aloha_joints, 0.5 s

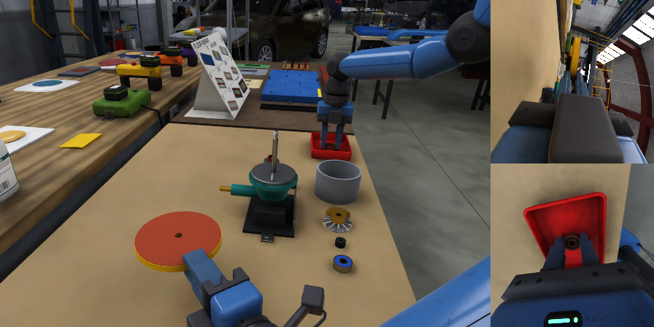R joints 30 16 62 0 -78 -134, 457 -435 23, 0 0 -100, -97 -24 0, 31. L joints 29 9 39 107 -72 -45, 523 230 95, 80 -59 0, 0 0 100, 10. Torso joints 845. Base. Camera 336 523 416, 34 -83 -44, -92 -39 1
[0.508, 0.152, 0.680, 1.870, -1.261, -0.786, 0.11, 0.530, 0.273, 1.085, 0.003, -1.359, -2.340, 0.33, 0.845, 0.000, 0.000, 0.000]

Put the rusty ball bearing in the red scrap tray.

[0.508, 0.153, 0.678, 1.872, -1.264, -0.788, 0.00, 0.530, 0.276, 1.074, 0.003, -1.352, -2.341, 0.49, 0.845, 0.000, 0.000, 0.000]
